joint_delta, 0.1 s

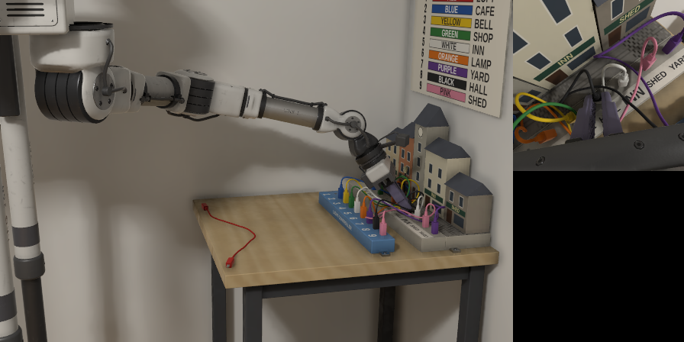R joints -58 83 101 65 -102 -42 24, 933 220 53, 55 -24 -80, -40 -92 0, 11. Torso joints 684. Base. Camera 317 -1146 517, 19 95 -25, 98 -19 0

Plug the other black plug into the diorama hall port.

R499499499499500499502510 B500500500
